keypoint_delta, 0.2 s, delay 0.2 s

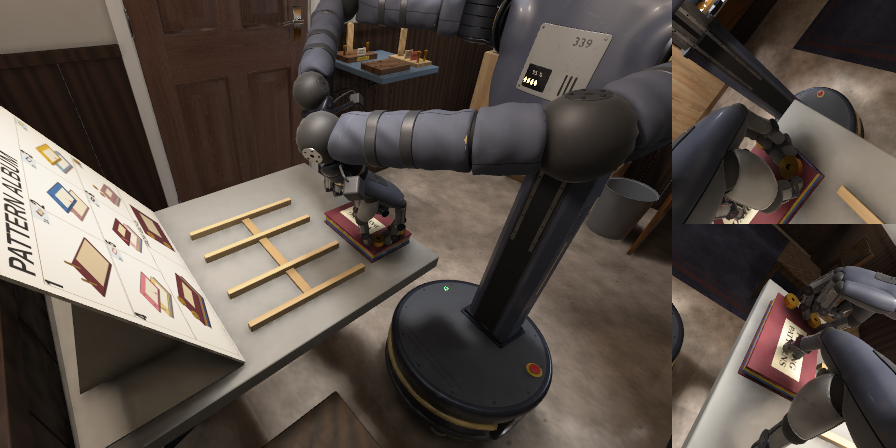R 31 415 625, 1 100 -5, 54 -5 -84, 96, tips 15 -12 123, 24 106 124, 6 107 125, -10 41 66, -21 39 60. L 93 409 491, 0 100 0, -96 1 -27, 19, tips 16 -28 124, 24 -63 125, 6 -62 125, -10 -43 56, -22 -42 51. Base. Camera 451, 2 61 79, 100 -4 0

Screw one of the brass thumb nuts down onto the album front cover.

R501513497497493512497505512t500501501i500499500m499493503r500500500l500500499 L500502499509500468489500527t500506500i500494500m500494500r500500500l501500500 B500500500
